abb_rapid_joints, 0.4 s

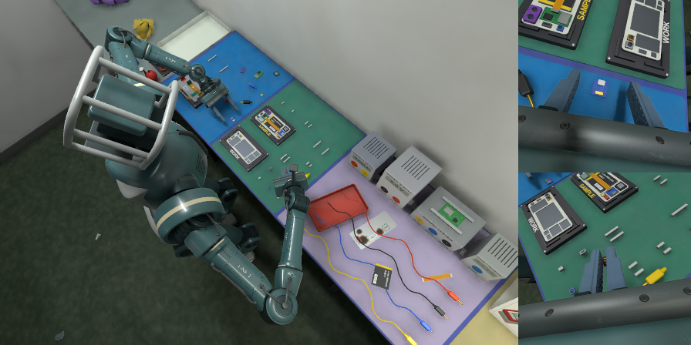R joints 45 68 -66 124 -81 35 -41, 381 -117 82, 20 79 -58, 97 -24 1, 7. L joints 18 94 -56 123 -43 30 -90, 313 254 38, 21 -74 -64, -96 -28 0, 63. Torso joints 411. Base. Camera 199 -543 1110, 8 41 -91, 88 -45 -12
T_ROB_R: MoveAbsJ [44.6,68.4,-66.3,124.0,-81.2,34.6,-41.3], vmax, fine, tool0;
T_ROB_R: g_MoveTo 7.0;
T_ROB_L: MoveAbsJ [18.3,94.0,-56.4,123.2,-42.8,30.3,-89.5], vmax, fine, tool0;
T_ROB_L: g_MoveTo 63.3;
Set_torso [411.0];
Set_base [0.0,0.0,0.0];

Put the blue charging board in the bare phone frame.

T_ROB_R: MoveAbsJ [46.3,52.4,-70.9,122.5,-87.0,42.8,-42.5], vmax, fine, tool0;
T_ROB_R: g_MoveTo 4.4;
T_ROB_L: MoveAbsJ [18.3,94.0,-56.4,123.2,-42.7,30.3,-89.7], vmax, fine, tool0;
Set_base [-0.1,0.0,0.0];
